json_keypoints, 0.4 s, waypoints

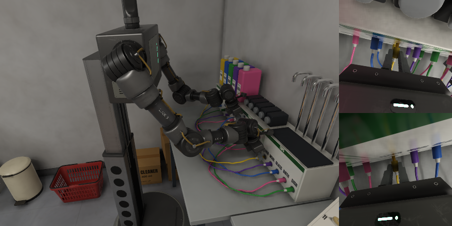R 628 -74 53, 41 10 -91, 23 -97 0, 16. L 571 165 122, 40 9 -91, 23 -97 0, 16. Base. Camera 293 -913 745, -11 88 -46, 99 9 -6
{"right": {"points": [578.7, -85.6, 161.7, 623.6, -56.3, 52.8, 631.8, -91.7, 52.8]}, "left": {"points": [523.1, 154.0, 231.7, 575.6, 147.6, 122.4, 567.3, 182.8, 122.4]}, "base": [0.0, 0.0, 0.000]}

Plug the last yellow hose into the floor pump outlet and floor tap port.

{"right": {"points": [600.7, -80.3, 161.3, 647.7, -58.6, 52.6, 652.3, -78.3, 52.5]}, "left": {"points": [545.3, 158.9, 232.3, 596.8, 160.4, 123.5, 592.1, 180.0, 123.4]}, "base": [-0.5, 0.0, 0.000]}
